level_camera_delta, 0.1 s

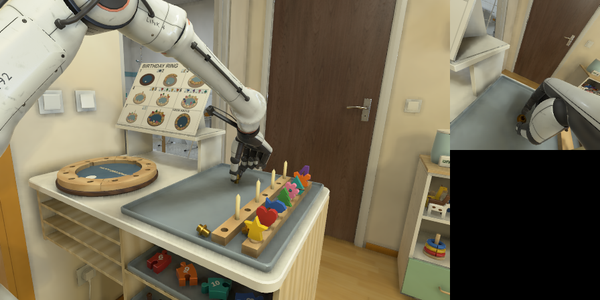R 53 288 837, -22 97 13, 51 0 86, 8, tips 21 45 177, 22 87 178, 9 62 106, -14 57 94, -30 56 84. Base. Camera 326, 1 24 97, 100 -4 0

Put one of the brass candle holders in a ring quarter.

R500500500500500500495t500505500i500495500m500500500r500500501l500500500 B500500500
